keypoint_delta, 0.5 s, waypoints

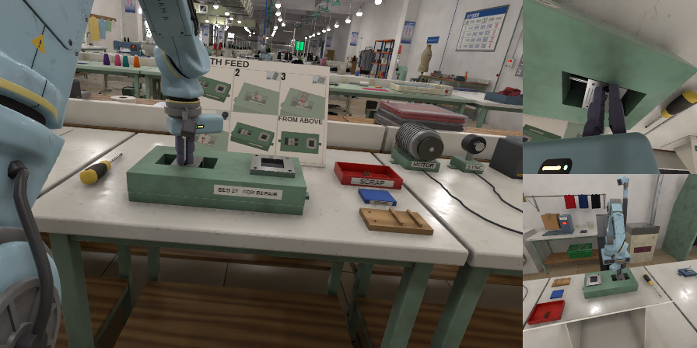R -141 220 622, 0 100 1, -86 0 -51, 7. Base. Camera 298, 3 36 93, 100 -8 0

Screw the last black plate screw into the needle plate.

R500500506493500473507500525
